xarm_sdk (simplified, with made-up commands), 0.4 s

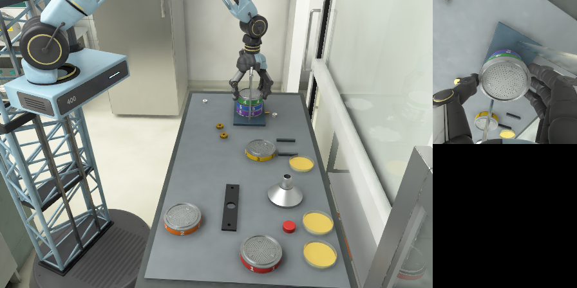R 542 512 105, 0 -2 -100, 72 70 -1, 99, tips 0 -62 176, 30 53 178, 0 60 178, -30 52 178. Base. Camera 1009 -757 787, -36 74 -57, 90 43 -1
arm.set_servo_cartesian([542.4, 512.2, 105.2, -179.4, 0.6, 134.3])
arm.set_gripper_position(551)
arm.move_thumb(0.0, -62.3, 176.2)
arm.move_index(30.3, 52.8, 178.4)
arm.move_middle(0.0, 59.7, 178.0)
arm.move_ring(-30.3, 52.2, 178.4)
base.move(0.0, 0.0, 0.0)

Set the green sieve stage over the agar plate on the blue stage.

arm.set_servo_cartesian([542.2, 512.5, 101.6, -179.5, 0.6, 134.4])
arm.set_gripper_position(475)
arm.move_thumb(0.0, -61.4, 176.2)
arm.move_index(30.3, 52.3, 178.4)
arm.move_middle(0.0, 58.7, 178.0)
arm.move_ring(-30.3, 51.8, 178.4)
base.move(0.2, 0.0, 0.0)
